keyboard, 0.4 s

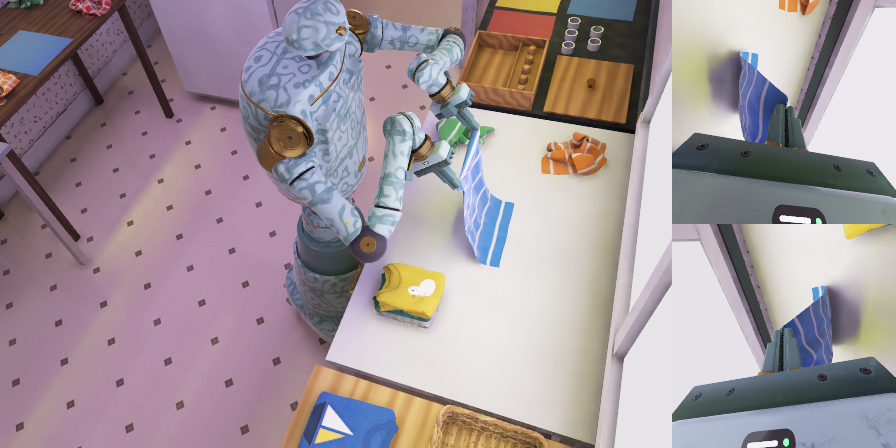R 173 1149 993, 61 75 -24, -70 66 28, 3. L 247 1150 1198, 61 76 -24, 71 -66 -27, 2. Base. Camera 2279, -9 79 61, 99 11 0

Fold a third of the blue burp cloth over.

R> a41 f35 w17 i2 j5 z3 L> a41 f35 w15 i2 j5 z2
